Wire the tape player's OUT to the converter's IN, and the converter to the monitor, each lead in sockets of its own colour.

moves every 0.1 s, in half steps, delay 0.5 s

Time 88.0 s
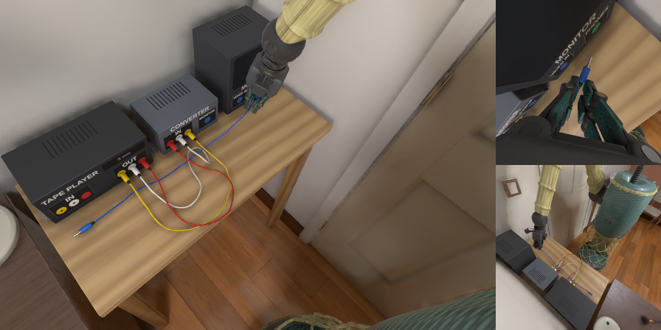C557 R519649395486596522594520472010e564488335

R512500493505470484500
R510498494505470484500
R508498494503470484500e502498498
R510500494499470484500e514498509
R512502495497470486500
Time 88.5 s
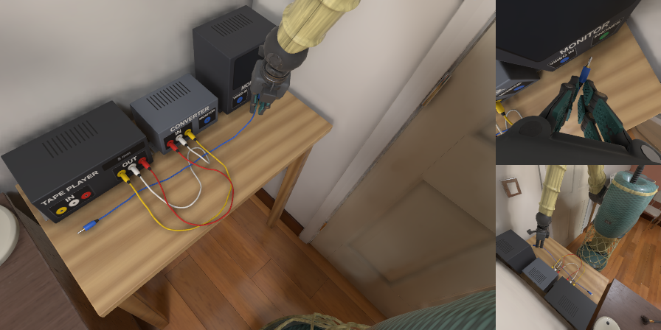C557 R521649393490596527599510502010e559488330

R508502494493470488500
R508502492489470488500
R510508494486470491500
R510514494484470493500
R508520494484472495500
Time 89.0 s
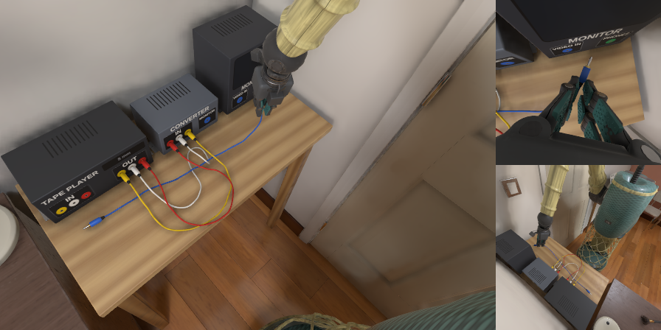C557 R525649391496596527594494533010e560487330

R504524494482474497500
R502528498484476499500
R500530502488482501500
R492524506494492502500
R490514506
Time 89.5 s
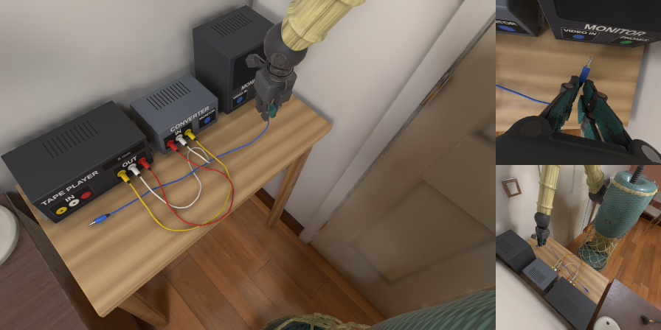C557 R527652389499599513580493559010e577491346

R492504504
R496500502500498500500
hold
R500500500500500500500
hold
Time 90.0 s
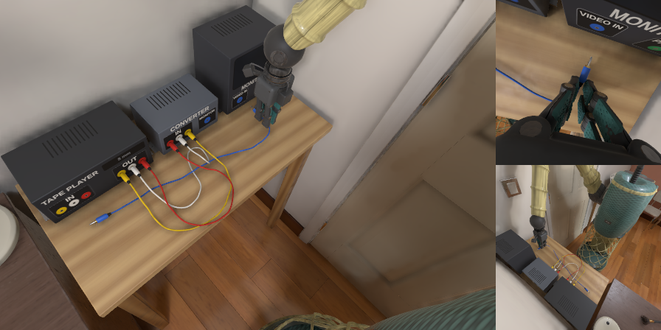C557 R526658390498600504572499570010e585499359

hold
R494500502e504506508
R490500508e505510512
R483500513498500500500e499512512
R479500517e495514512
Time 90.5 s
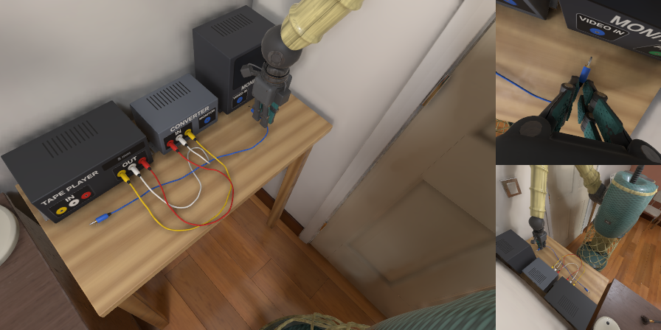C557 R525659391497600504571499570010e585500359

R479500519e494514510
R481500517e496512508
R485498515
R487498513
R487500513
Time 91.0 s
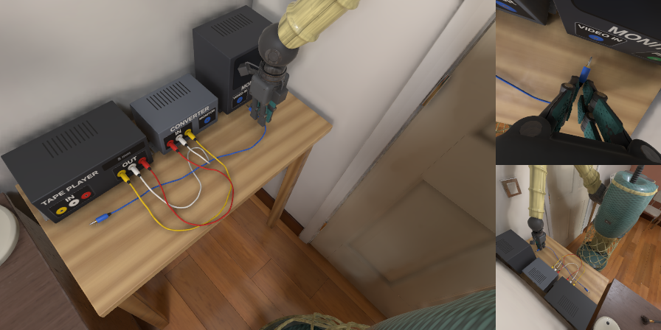C557 R523659393498600503571500570010e585502362

R487500513
R487498515502500502500
R487498515504500504500
R485498517
R483498515
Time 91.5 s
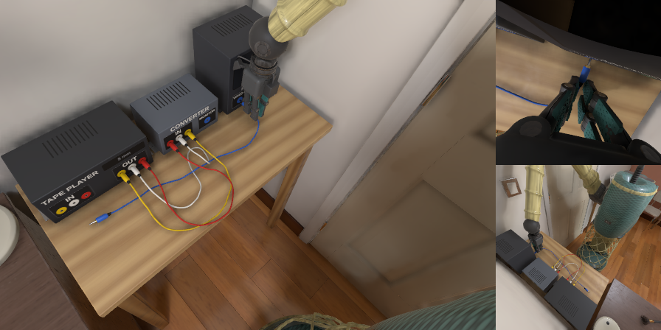C557 R518659397498600503571500570010e584505364

hold
hold
R486498511
hold
hold
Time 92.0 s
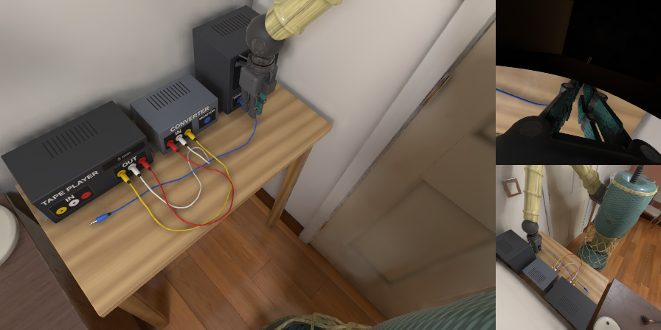C557 R517659399498600503571500570010e583506364

R487498513
hold
hold
R492500506
R498500500504500504510
R498500498504500504506
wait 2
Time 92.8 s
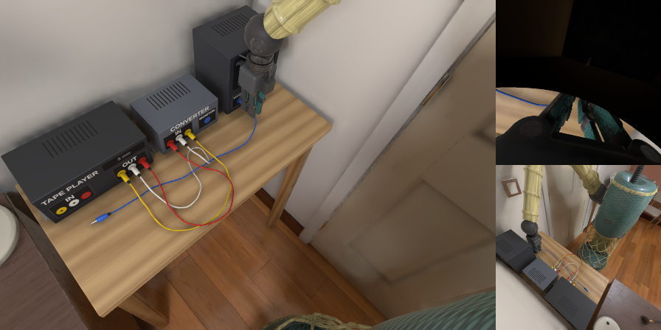C557 R517659399498600502571500570010e583506364

R502496500
R502490498
R500480494
R491466482504494502500
R479460471508488504500
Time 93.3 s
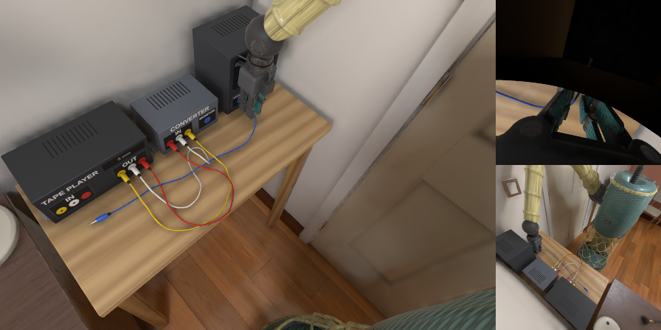C557 R516659399497600504571500570016e583505363

R466464456512480505500e488464461
R455472444514472507527e474464453
R449480436514468509500
R447484430514468509500
R445490428514468507500
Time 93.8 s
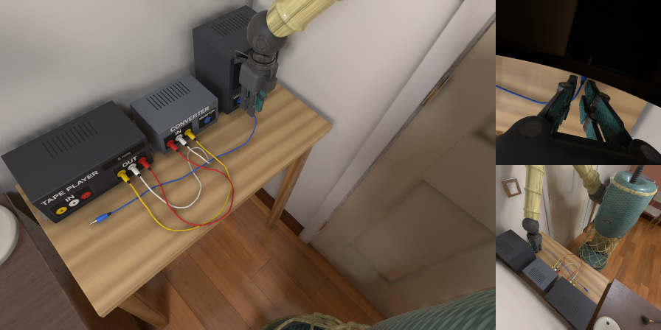C557 R516654397495600506569499572016e583500358

R443494429512466505500
R439500429508466504500
R437500429506464502500
R435500429506464500500
R433498427506464498500e467506484
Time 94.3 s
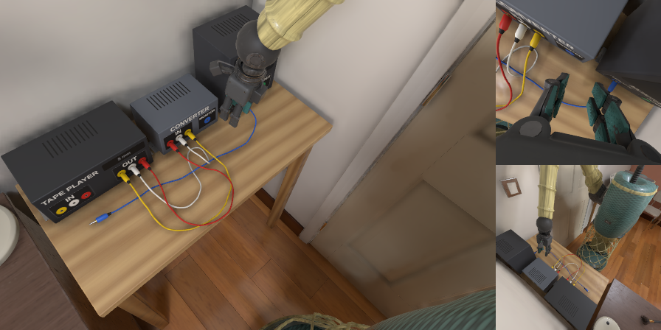C557 R503647380484597517548493587043e570490342

R433498429504464498500e474510493
R435500435504464498500e474512493
R433500433504464498500e472516497
R431500431504464498500e474518503
R429500433504464496500e475524513
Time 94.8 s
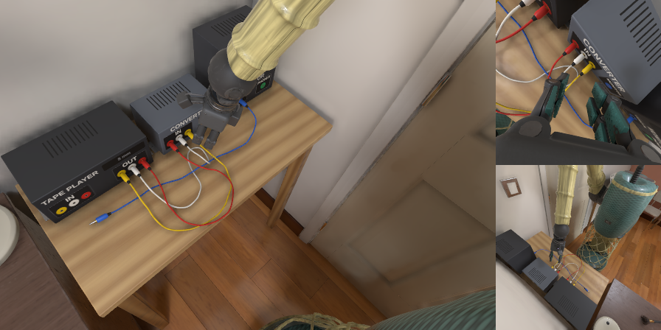C557 R484647359477596518513485598043e557489331

R429502433504464494500e475532523
R429504435502464494500e473540531
R429508435500464494500
R433514441500466492500
R437518443500468490500
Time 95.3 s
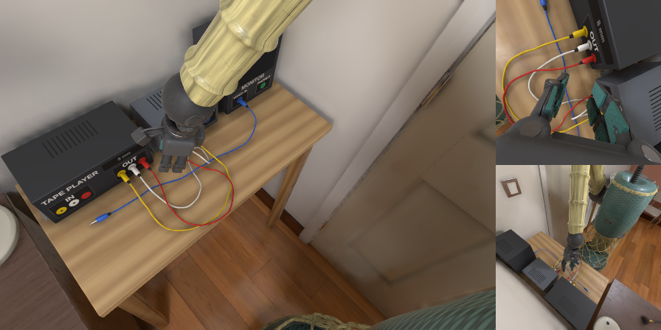C557 R467647342475596514482481597043e549494330

R450520454500474492500
R462520468500482496500
R481516483500492498500
R496510494500498500500
R500504500
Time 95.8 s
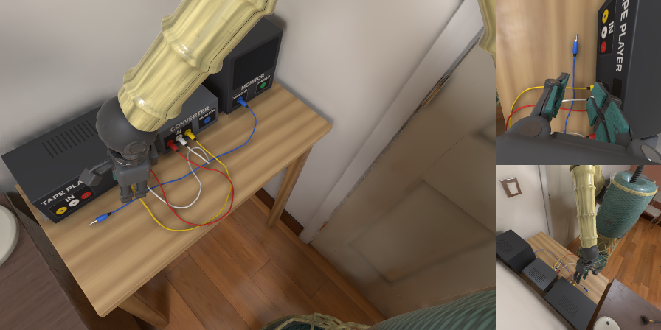C557 R448650325479597508450483585043e539507337

hold
hold
R500500500
R500500500500500500482
R498506500500500496500
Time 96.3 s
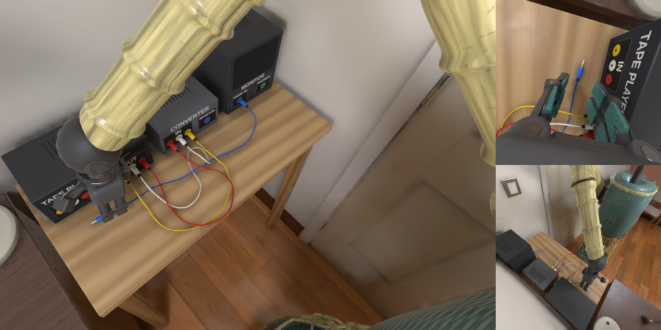C557 R441654319482598505440485579043e534512338

R496514500498502492500
R492528502493504484500
R492538502491504478500e476564535
R492540502493502480500e473562527
R494536500495502486500e477548515
R498526498498502492500
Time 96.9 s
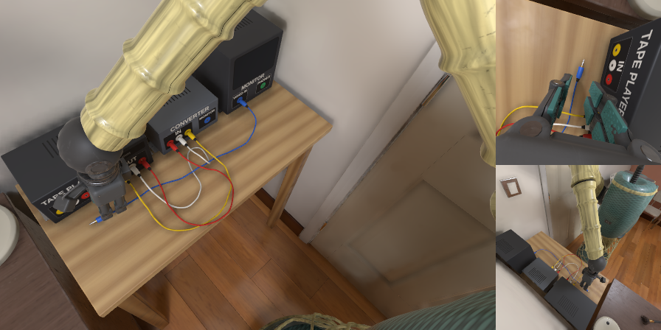C557 R441655319484599505440486579025e533514339

R500520498
R500512500
R500506500
hold
R500506500500500500490
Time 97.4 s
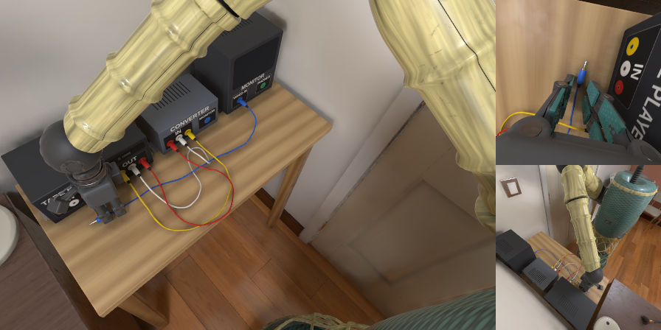C557 R439665320500600499442500581025e527528345

R500506500500500500490
R500506500500500502490
R500504500498500502492
R500504500498500500493
R498504500500500500495
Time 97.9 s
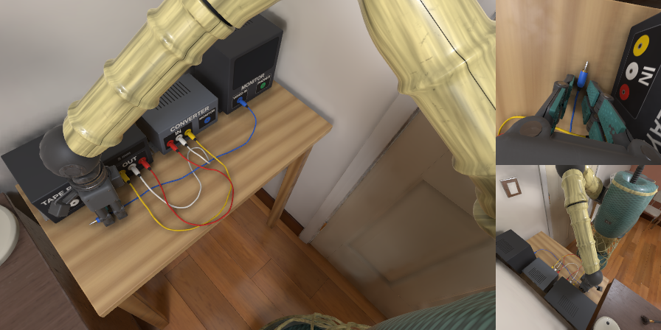C557 R439666320500600500442500581024e526528344

R500504500500500500495
R500504500500500502495
hold
R500504500500500500500
hold
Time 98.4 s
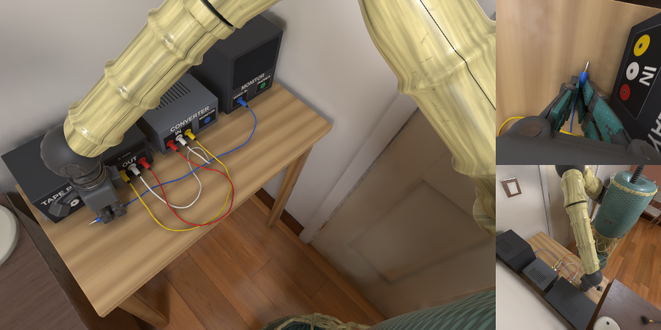C557 R439666320500600499442501581010e526529345

hold
hold
R500496500
R504486498
R516466493500506504500
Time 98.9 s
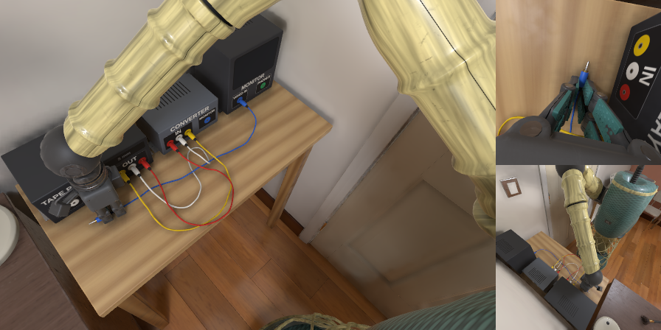C557 R439666320500600499442500581010e526529345

R531450487502512506500
R553444480502518508500
R573448475503524512500e555410467
R583456472501528512500
R587466470498530510500
R591480472498530508500
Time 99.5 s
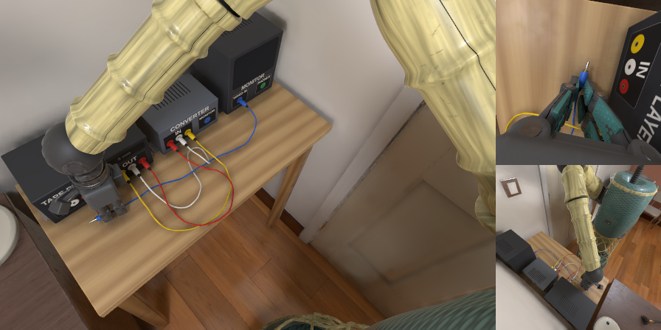C557 R443660319497600500445498584010e530521343

R591490474498530506500
R593496482498532504500
R596500492496532502500
R596500506496532500500
R595500520496532500500
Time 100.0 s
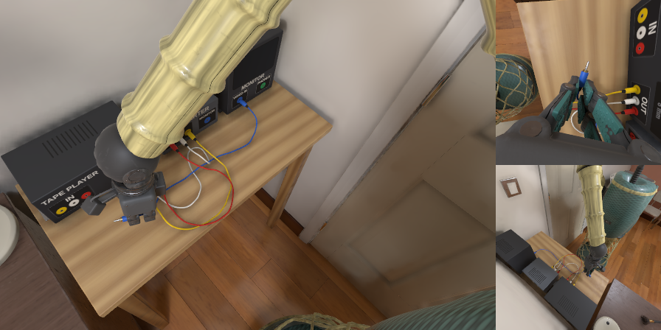C557 R465649311486599503470493595010e543496328

R592500536496532498500
R585500552498532498500
R575500565498532498500
R565500573498532498500
R552500582498532498500e540500548
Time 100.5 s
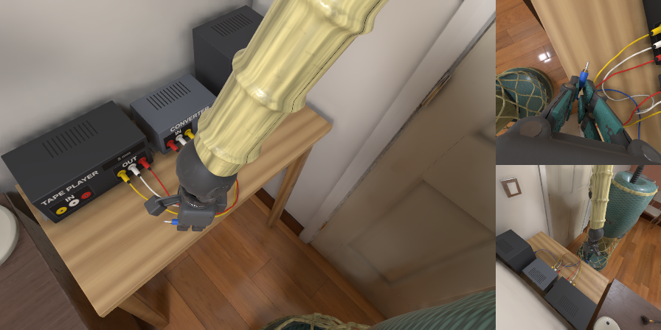C557 R491649310484599505500495600010e551483310

R540500588498532498500e541506558
R524502593498532496500e539514566
R506504594498532494500e535524570
R488508595496532492500e525534575
R476514593494530492500e511542574
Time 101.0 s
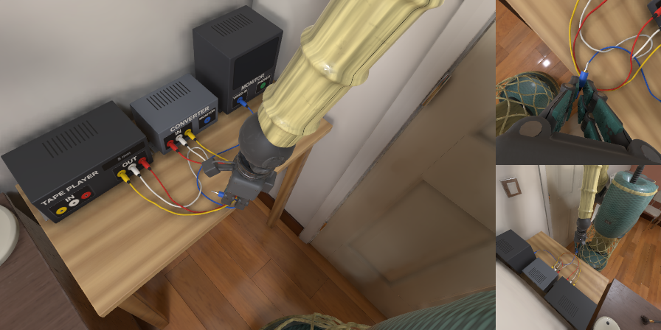C557 R511648328486599506530498595010e562479317

R468522592492530492500
R466528582492528492500
R467530568494522494500
R470530553496516496500
R480522533500510498500
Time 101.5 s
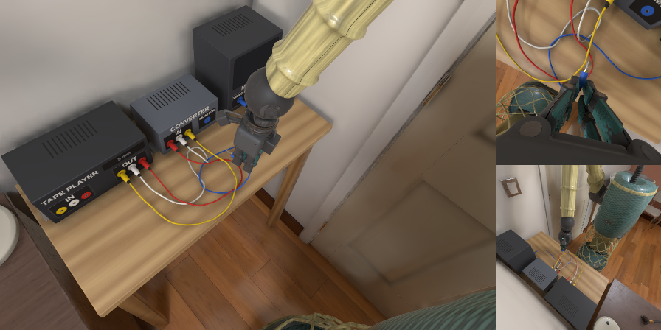C557 R511651356494600504559501580010e571487338

R487514517
R492506506
hold
R498498502
hold
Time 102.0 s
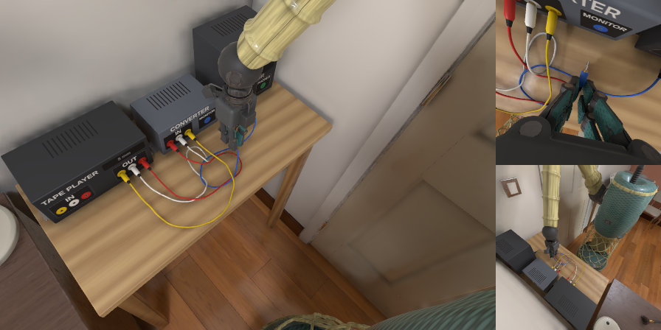C557 R504659371499600499572501570010e568500352

hold
hold
R496500502
R490500508
R481500515500500498500
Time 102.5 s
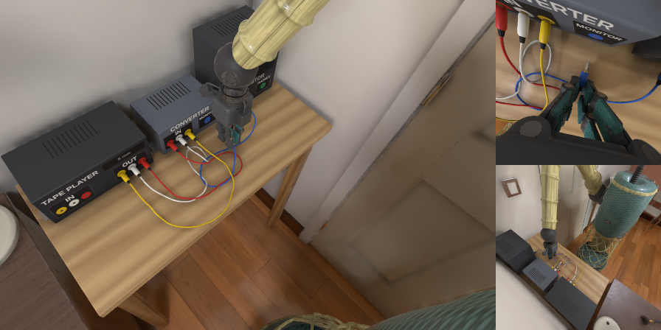C557 R503659372499600500572501570010e566500352

R477500519
R479500519
R483500517502500500500
R485498515
R484498511
R487498513e503510512
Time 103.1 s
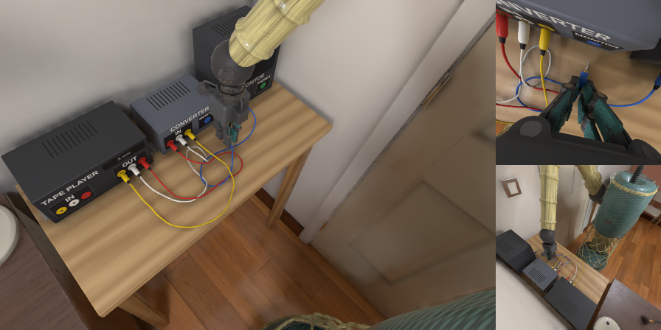C557 R500659374500600500572500570010e565503353

R487500513e503510512
R487500513
R485500515
R487500513
R487500513
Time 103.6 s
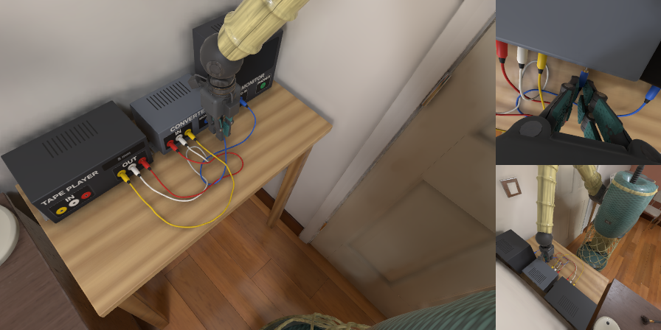C557 R495659379501600500572499570010e564505355

R484500511
hold
hold
R492500504502498504500
R496500500502498504510
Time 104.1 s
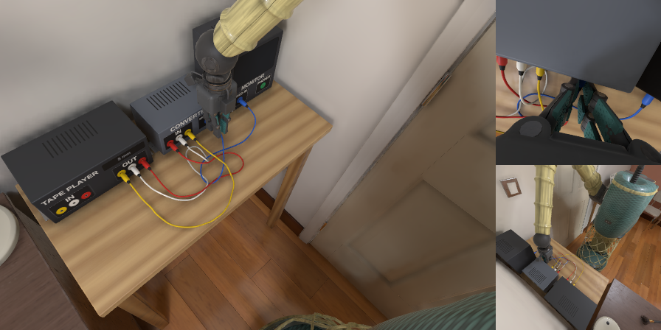C557 R494659380501600499572500570010e563507356

R498500498502498504506
hold
R504498498
R502498500
R502490500
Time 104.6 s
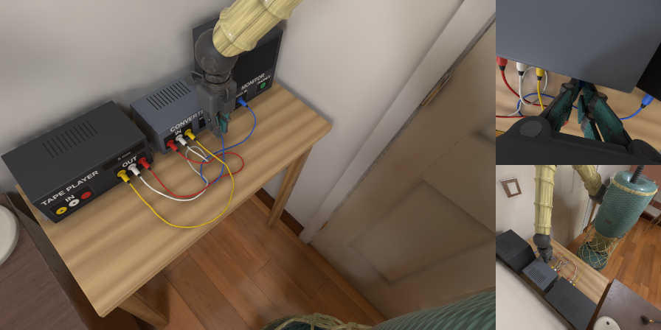C557 R494659380501600499572500570011e563506356

R504478496
R509456488502502502500
R517440481506502506500
R527426473510500510500
R534418464513500513540
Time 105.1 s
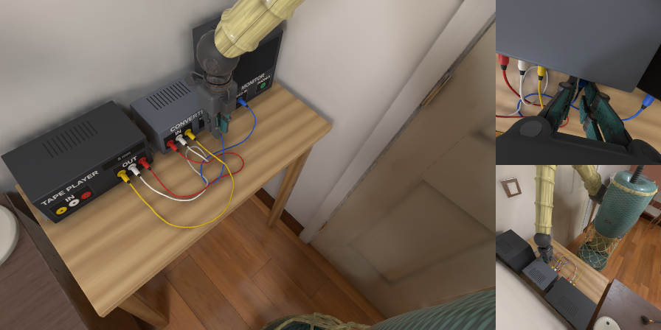C557 R494658380500600500571500570016e564505355

R538418458515500515540e560420421
R540420458515500517540e560424413
R538428458515500515540e552430408
R536434460515500515540e544438406
R529452471511500512540
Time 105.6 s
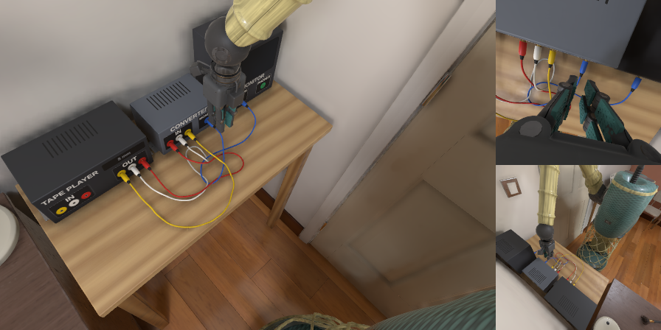C557 R500642374492599507572500570017e574490343

R519470481506500508500
R510488492
hold
hold
hold
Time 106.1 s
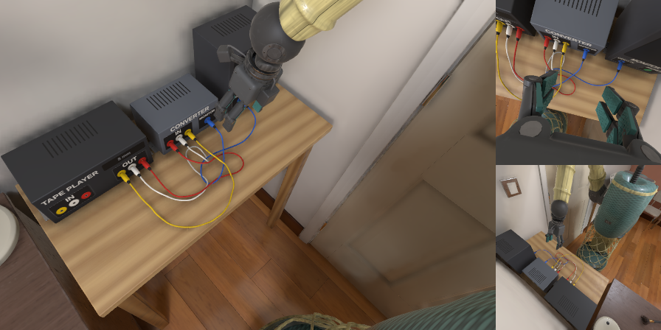C557 R509624364478596520571501570100e587472319

hold
hold
hold
hold
hold
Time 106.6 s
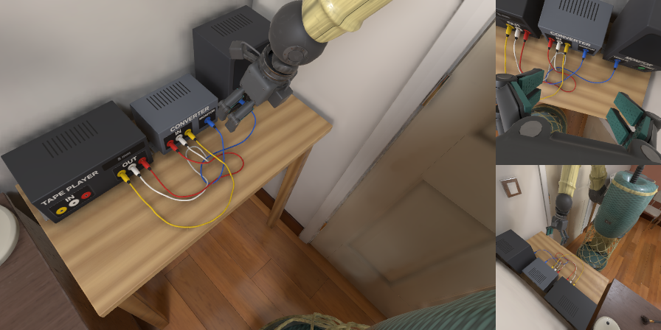C557 R511621362476595522571502570111e589470316

hold
hold
hold
hold
hold
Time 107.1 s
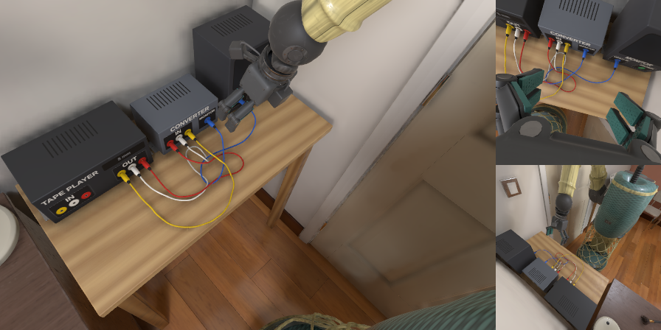C557 R511621362476595522571502570111e589470316

hold
hold
hold
hold
hold
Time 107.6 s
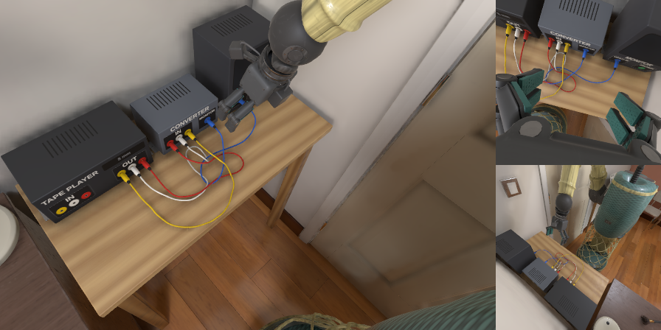C557 R511621362476595522571502570111e589470316

done
